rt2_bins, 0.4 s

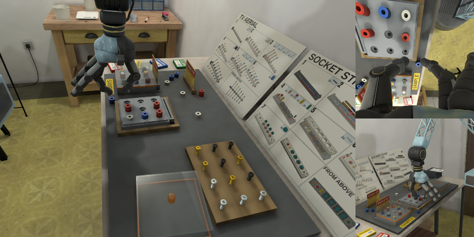R 381 417 99, -5 0 -100, -99 -14 5, 28, tips 0 -27 176, 30 124 157, 0 24 178, -30 125 156. Camera 434 -233 483, 19 77 -61, 98 -18 7

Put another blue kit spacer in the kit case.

0 111 155 118 128 129 161 208 128 128 128 128 128 128 128 128 128 128 128 128
